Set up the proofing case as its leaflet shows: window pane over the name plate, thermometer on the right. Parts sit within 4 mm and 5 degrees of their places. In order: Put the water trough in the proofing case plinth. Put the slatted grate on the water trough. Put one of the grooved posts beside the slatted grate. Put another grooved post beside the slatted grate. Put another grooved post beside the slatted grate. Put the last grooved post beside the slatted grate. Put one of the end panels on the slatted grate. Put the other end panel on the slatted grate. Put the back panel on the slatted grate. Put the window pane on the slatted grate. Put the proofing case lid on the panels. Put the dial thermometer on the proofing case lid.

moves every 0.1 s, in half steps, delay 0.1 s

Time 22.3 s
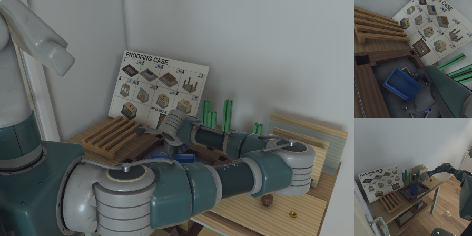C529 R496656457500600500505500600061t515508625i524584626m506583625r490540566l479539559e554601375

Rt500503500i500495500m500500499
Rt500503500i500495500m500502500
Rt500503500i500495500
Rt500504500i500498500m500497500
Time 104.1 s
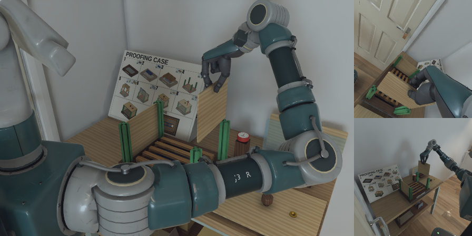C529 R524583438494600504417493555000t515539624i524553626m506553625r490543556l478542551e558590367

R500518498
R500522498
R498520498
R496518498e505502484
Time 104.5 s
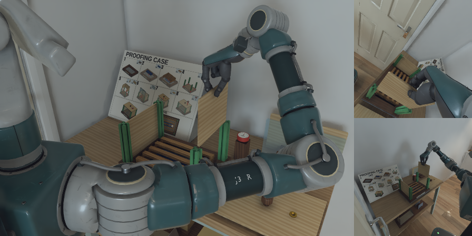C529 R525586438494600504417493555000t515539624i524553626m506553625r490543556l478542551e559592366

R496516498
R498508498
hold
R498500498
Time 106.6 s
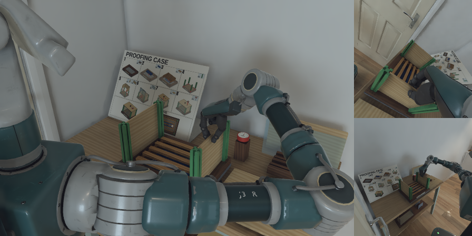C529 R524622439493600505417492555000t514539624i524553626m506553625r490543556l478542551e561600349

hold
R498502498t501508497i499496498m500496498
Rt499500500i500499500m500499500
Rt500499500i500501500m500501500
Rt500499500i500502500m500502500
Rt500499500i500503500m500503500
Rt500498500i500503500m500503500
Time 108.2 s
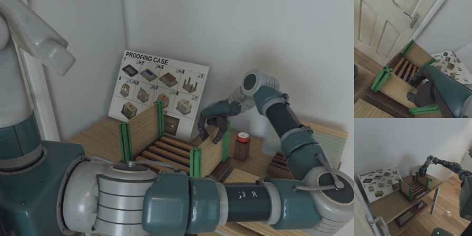C529 R524623439493600504417492555013t515533624i524561626m506561626r490540565l478540558e561600349

R498482498500502500500t500499500
R498454500500504500500l500500501
R515436507500514498500l500499501
R546434518500532498500
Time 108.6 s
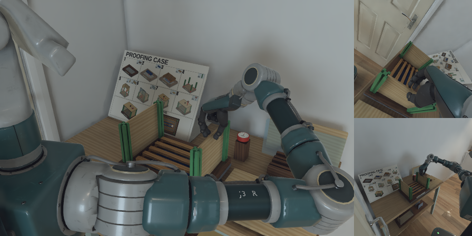C529 R525617439493600504418492557014t515532624i524561626m506561626r490540566l479540559e561599350

R576448528500546498500e502478502
R597464535500552500500
R605480538500554500500
R608492542500554498500
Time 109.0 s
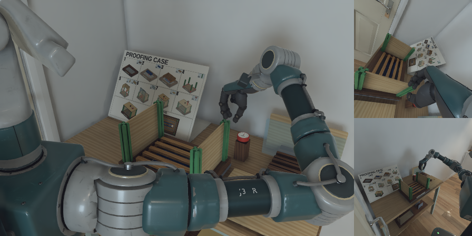C529 R542607445495600506442492581014t515532624i524561626m506561626r490540566l479539560e562596351

R608496542500554498500
R608498542500554498500
R608500542500554496500
R608504542498554496500
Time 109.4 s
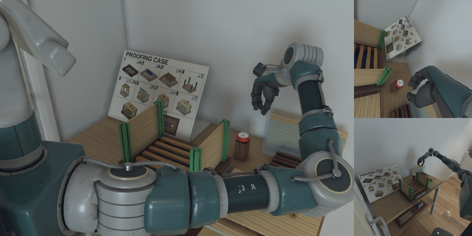C529 R565607454497600506478493597014t515532624i524561626m506561626r490540566l479539560e561595355

R608506542500556498500
R608510542500556498500e488486551
R605516540500554496500
R601524538500552496500
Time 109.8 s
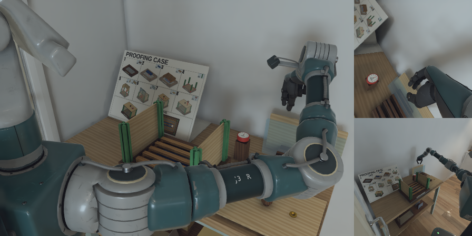C529 R589609463498600505518495598014t515532624i524561626m506561626r490540566l479539560e559594365

R587536533500548496500
R568544527500540496500
R543544517500532496500
R521538508500524498500
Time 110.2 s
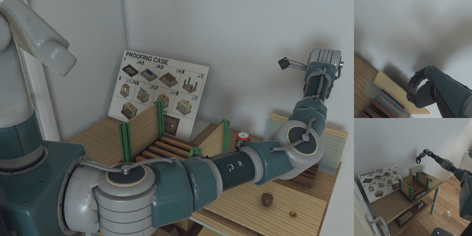C529 R606617470500600504548496588014t515532624i524561626m506561626r490540566l479539560e554592377

R506528502500514498500
R500514498500506498500
hold
hold
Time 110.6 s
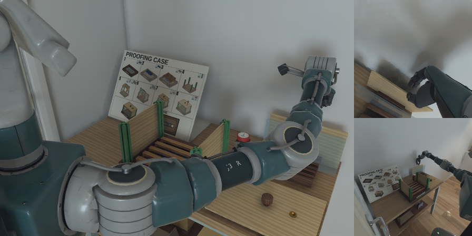C529 R608622470501600504556496583014t515532624i524561626m506561626r490540566l479539560e553594379

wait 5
R494496496
hold
R496498496
hold
R498500498
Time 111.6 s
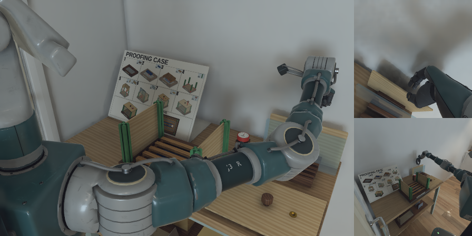C529 R608622470501600504556496583014t515532624i524561626m506561626r490540566l479539560e553594379

R496510498
R496524496
R496536496
R496542496
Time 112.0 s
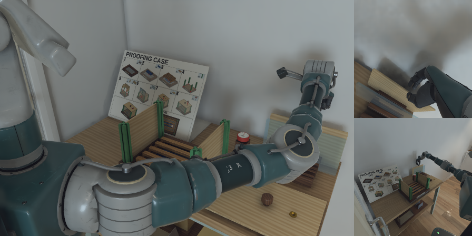C529 R608626470501600504556496583014t515532624i524561626m506561626r490540566l479539560e554595378

R496536498
R496526496
R496512496
hold
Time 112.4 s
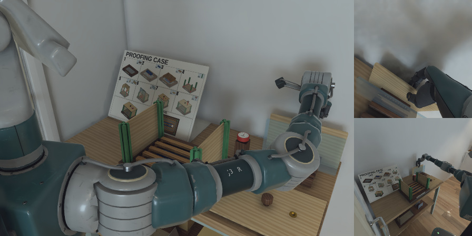C529 R608633470501600504556496583014t515532624i524561626m506561626r490540566l479539560e554599377

hold
Rt500503500i500496500m500497500
Rt500505500i500494500m500494500
Rt500505500i500494500
R496498498t500505500i500494500m500494500
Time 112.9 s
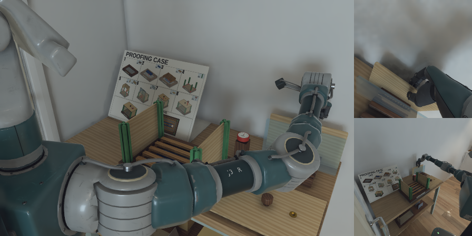C529 R608633470501600504556496583007t515535624i524557626m506557626r490540566l479539560e554599377

Rt500504500i500494500m500494500
Rt500501500i500497500m500498500
Rt501507497i499496498m500497498r500500499l500500499
Rt502515494i498493496m499495496r500500497l501500497
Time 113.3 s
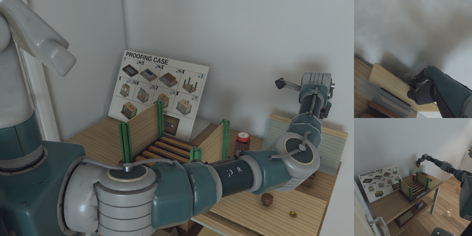C529 R608633470501600504556496583001t515536625i524552626m506553626r490540566l479539559e554599377

Rt502521492i498493496m499493496
Rt502519493r500500497l501501497
Rt502519493i497490496m500492496r500500497l501501497
Rr500500497
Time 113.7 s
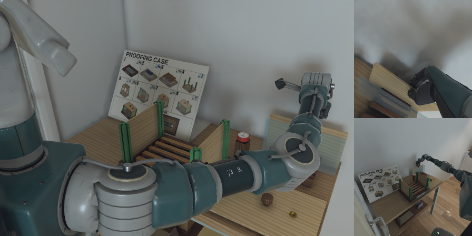C529 R608633470501600504556496583000t515539624i524553625m506553625r490540563l479539556e554599377

Rr500500497l500500498
R498494498
R498474498r500501497l500500498
R496448498
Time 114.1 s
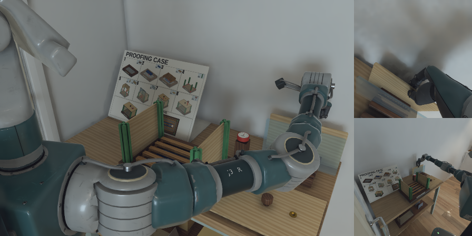C529 R608632470501600504556496583000t515539624i524552626m507553625r490540559l479540553e554599377

R496418498500502500500
R496394498r499501499l500501499
R498374496
R496364496
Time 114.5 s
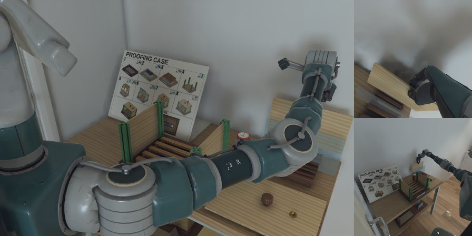C529 R608614470501600504556496583000t515539624i524552626m507553625r490541557l479540552e553592380

R492364497r500501499l500501499
R482374497500500498500
R458406499e485448507
R434442501e509492481
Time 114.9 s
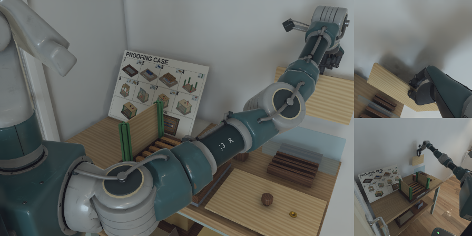C529 R606588471501600504556496583000t515539624i524552626m507553625r490542556l478542551e546575388

R418470498
R402482502502500500500
R382488505
R370494506
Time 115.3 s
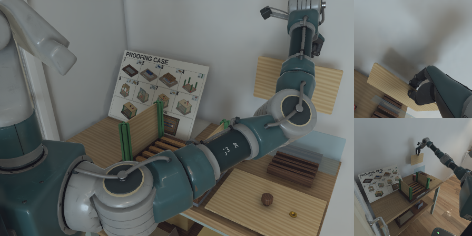C529 R588581471502600505556495583000t515539624i524552626m507553625r490542556l478542551e550577383

R362496505
R358500505
R356500505500498502500e491506517
R356502505e486498525
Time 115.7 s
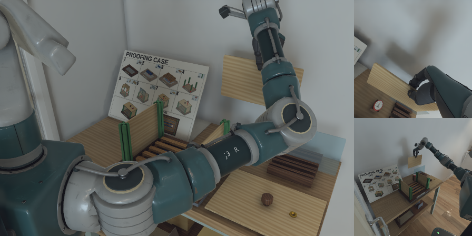C529 R560580473503600505556494582000t515539624i524552626m507553625r490542556l478542551e551581383

R356500505e479498534
R356500505500500500500e473498540
R362500505
R370498504t503519493r500501499
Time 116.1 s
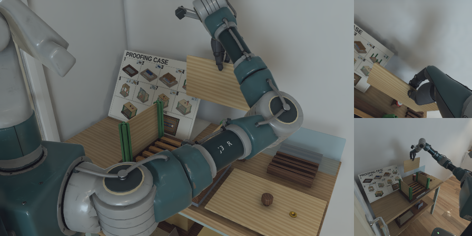C529 R531580474503600505556494583000t515539624i524552626m507553625r490542556l478542551e547581389

R392500502500498500500
R418500502e476488526
R452506500e490482507
R480510498e502492496
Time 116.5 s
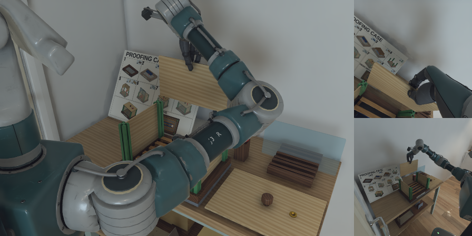C529 R511581475504600505555493583000t515539624i524553626m507553625r490543556l478542551e540579398

R494510496e504502496
hold
hold
hold
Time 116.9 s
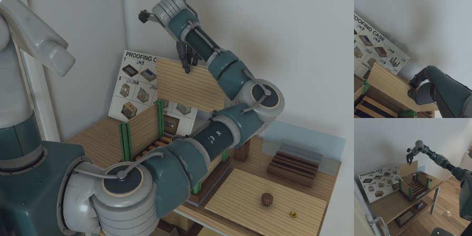C529 R510582475503600505556494583000t515539624i524553626m507553625r490543556l478542551e540578397

hold
hold
hold
hold
R502508500500502498500
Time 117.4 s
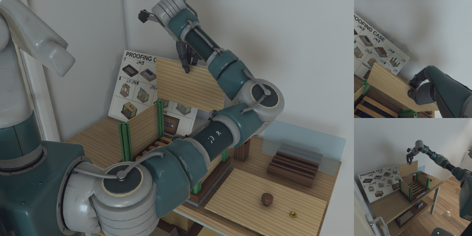C529 R509582475503600505555494583000t515539624i524553626m507553625r490543556l478542551e540578397

R504514500498504498500
R502512500
hold
hold
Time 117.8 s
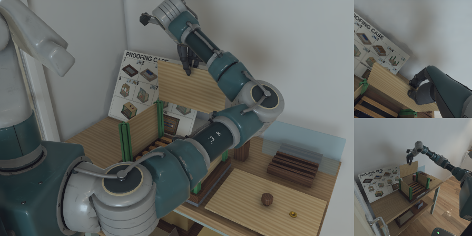C529 R511585475504600504557494582000t515539624i524553626m507553625r490543556l478542551e540578397

hold
hold
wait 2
R498500498
R498502496498500500500
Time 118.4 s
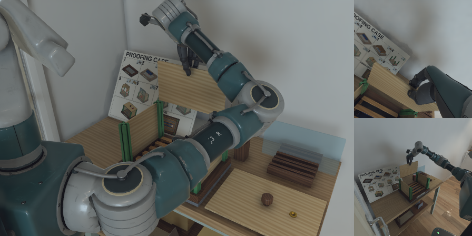C529 R510585475504600504557494582000t515539624i524553626m507553625r490543556l478542551e540578397

R496510496
R496516498
R498518498
R498516498
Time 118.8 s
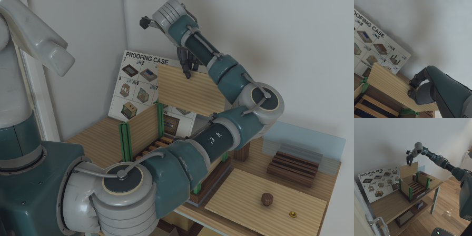C529 R510587475504600503557495582000t515539624i524553626m507553625r490543556l478542551e540580397

R498510498
hold
hold
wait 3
R496516498
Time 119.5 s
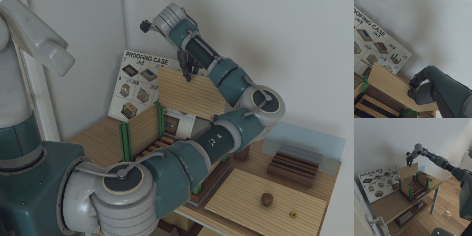C529 R510589475504600503557495582000t515539624i524553626m507553625r490543556l478542551e541581397

R496538496
R498560496
R498574498
R496584498500498500500e517536483
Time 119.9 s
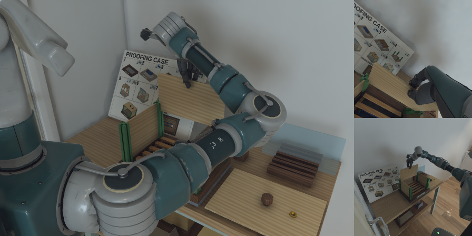C529 R510597475504600503557495582000t515539624i524553626m507553625r490543556l478542551e542585396

R496586498
R496578496
R498568496502500500500
R498550496
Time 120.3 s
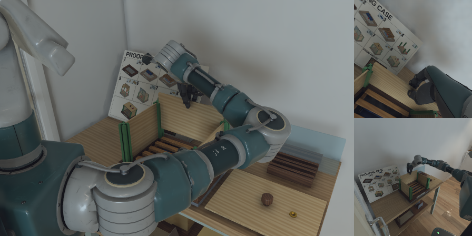C529 R510615475504600503557495582000t515539624i524553626m507553625r490543556l478542551e545593393

R496534498
R496516498
hold
hold
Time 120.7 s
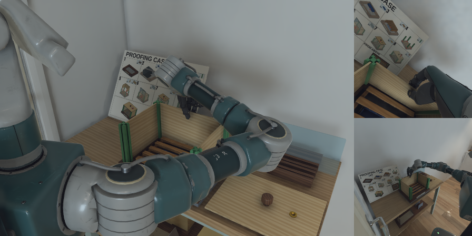C529 R510623475505600504557494582000t515539624i524553626m507553625r490543556l478542551e546597391

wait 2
Rt502509497i499495498m499496498
Rt499500500i500499500m500499500
Rt500499500i500501500m500501500
Rt500499500i499501500m500502500
Rt500498500i499502500
Rt500498500i500503500m500503500
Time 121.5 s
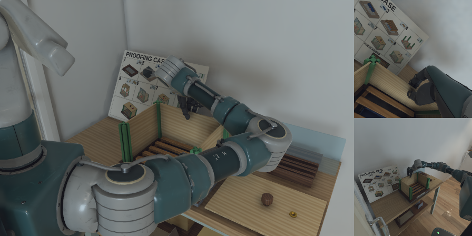C529 R510623475504600504557494582003t515537624i524555626m507555625r490543556l478542551e546597391

Rt500495500i500507499m500506500r500499504l500499503
Rt500497500i500506499r500499503
Ri500504500r500498507l501498506
Ri500501500r500499504l500499503
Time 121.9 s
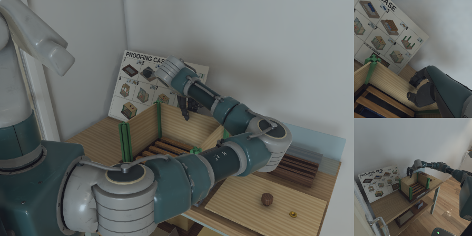C529 R510623475504600504557494582013t515533624i524561625m507561625r490542559l478541553e546597391

hold
Rr500500502l500500502
hold
Rr500500502
Rr500500502l501500502
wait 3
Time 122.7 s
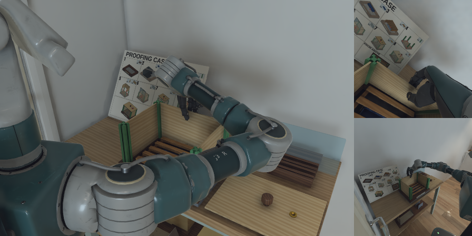C529 R510623475504600504557494582013t515533624i524561625m507561626r490541566l479539559e546597391

R498500500
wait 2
R498498498
R498492498t500499500
R500466498
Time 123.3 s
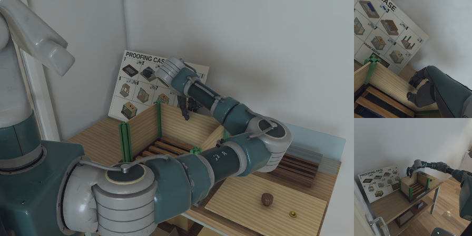C529 R510623476504600504557494582013t515533624i524561625m507561626r490541566l479539559e546597391

R510442497
R545438490
R587454483e532480453
R619474481e541488435
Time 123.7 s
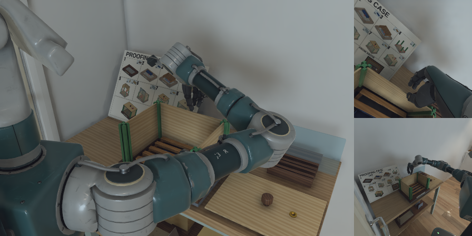C529 R517613474504600504556494582014t515532624i524561625m507561626r490541566l479539559e547594390

R629490480500500502500e539496431
R629498480e535498431
R629498478
R629498478
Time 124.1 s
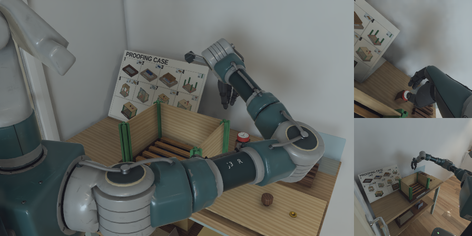C529 R544611470503600504556495582014t515532624i524561625m507561626r490541566l479539559e555592376

R629496478500500500500
R629500478
R629502478
R629508478
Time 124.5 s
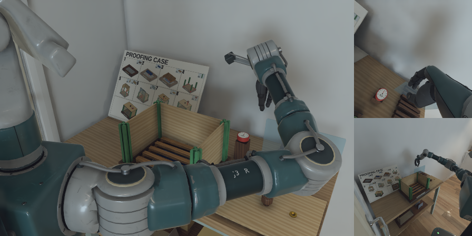C529 R572611466502600503556496583014t515532624i524561625m507561626r490541566l479539559e558592366

R623516478e503500488
R605528482500500500500e500502496
R583536485e498506502
R550540492e498510500
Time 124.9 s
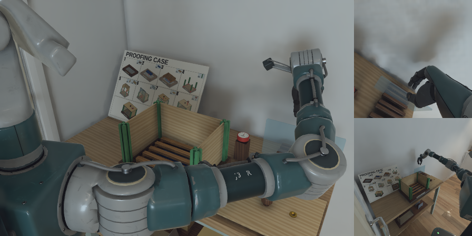C529 R597615462502600504556496583014t515532624i524561625m507561626r490541566l479539559e559592364

R522534494
R506520496
hold
hold
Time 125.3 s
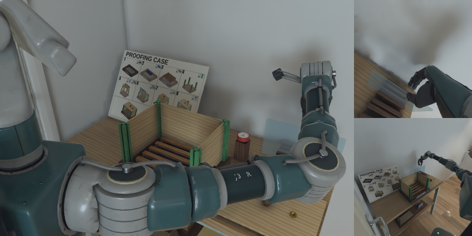C529 R602622461502600504556496583014t515532624i524561625m507561626r490541566l479539559e559593363

hold
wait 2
R496522498
R496544498502500502500
R498552498
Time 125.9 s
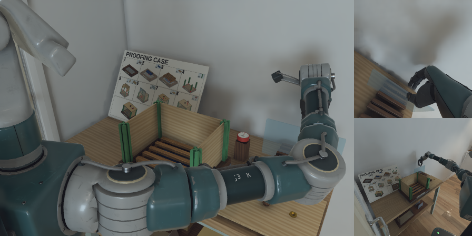C529 R602625461502600504556496583014t515532624i524561625m507561626r490541566l479539559e559594363

R498542498
R496524498
hold
hold
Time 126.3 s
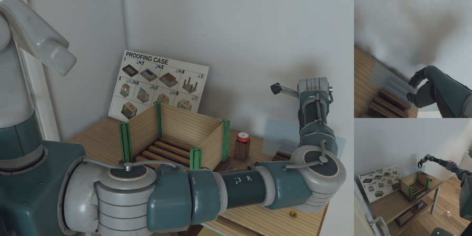C529 R602632461501600505556495583014t515532624i524561625m507561626r490541566l479539559e559597362

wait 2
Rt500503500i500497500m499497500
Rt500506500i500495500m499494500
Ri500495500
Rt500505500i500495500m500494500
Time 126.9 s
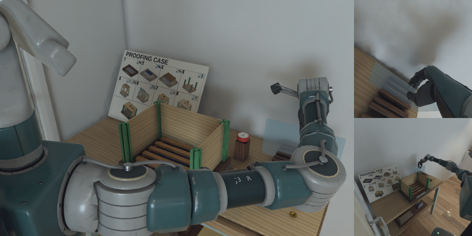C529 R602632461501600505556495583007t515536625i524558625m506557626r490541566l479539559e560597362

Rt500505500i500495500m500494500
Rt500503500i500495500m500498500
Rt501507497i499498498m500497497
Rt502515494i498495497m500495496r500500497l500500497
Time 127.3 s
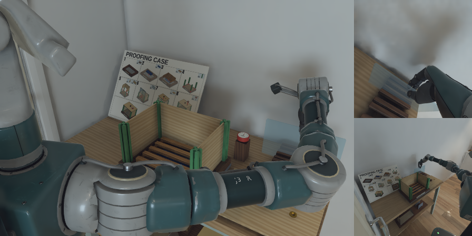C529 R602632461501600505556495583001t515537625i524553626m506554626r490541566l479539559e560597362

Rt502520492i498493496m499492495
Rt502518493r500500497
Ri498492497m499491496r500500497l501501498
Rl501501498
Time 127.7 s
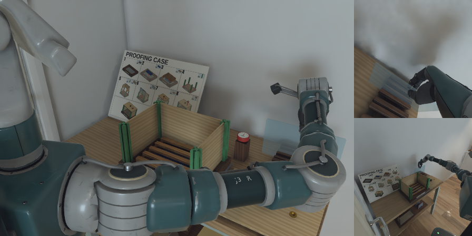C529 R602632461501600505556496583000t515540624i524554625m505554625r490541562l479539556e560597362

Rr500500497l501501498
Rr500500497l500500498
hold
Rr500501497l500500498
R498496496
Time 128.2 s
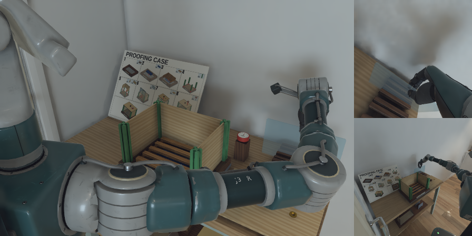C529 R602632461501600505556495583000t515540624i523554625m506554625r490541558l479540553e560597362

hold
Rr499501499l500501499
R496496498
hold
R496484498
R498462498
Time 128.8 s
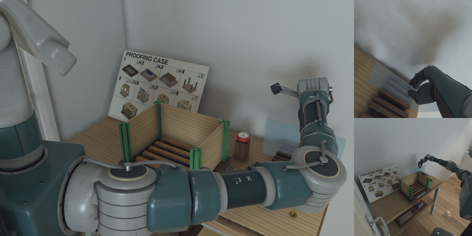C529 R602632461501600505556495583000t515540624i523554625m506554625r490542556l478541551e560597361

R496434498
R492410499
R480392496
R459382491
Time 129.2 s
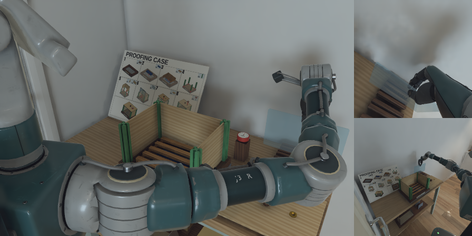C529 R602621461501600505556495583000t515540624i523554625m506553625r490542556l478541551e559594363

R435386487
R412398483e500470496
R396416478e501474492
R386430475500500500500e501484492
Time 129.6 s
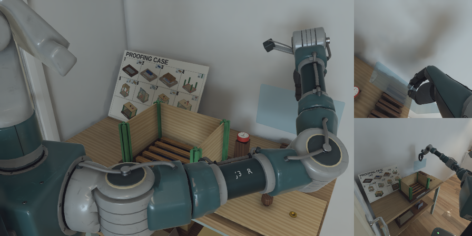C529 R589598459501600505556495583000t515540624i523554625m506553625r490542556l478541551e559587364

R378442475e500490498
R374452476e498484504
R370462474
R368470474500498500500t501517493r500501499
